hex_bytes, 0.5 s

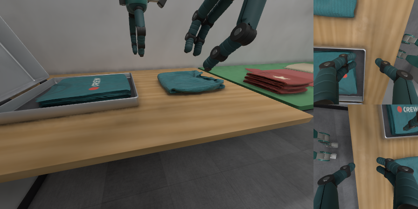R 83 20 225, -35 91 19, -16 -26 95, 50, tips 0 -34 146, 12 33 147, -12 33 146. L -52 24 376, 0 100 1, 26 1 -97, 44, tips 0 31 145, 12 -30 146, -12 -30 146. Base. Head 0 30. Camera 222, 0 50 87, 100 0 0

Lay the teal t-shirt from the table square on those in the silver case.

8008008008008008009A6800800800800800800800800800800800800800800800A6E8008008008008008008008008008716E07FE800800
